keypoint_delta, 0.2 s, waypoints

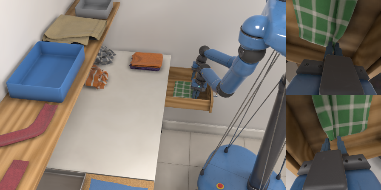R 392 1402 1992, -19 98 -5, -98 -18 12, 26. L 364 1402 1786, -17 98 3, 98 17 -13, 11. Base. Camera 2083, 1 62 79, 100 -2 0

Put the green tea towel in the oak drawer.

R504488499513503499487498503 L505489499520503498476495503 B500500500
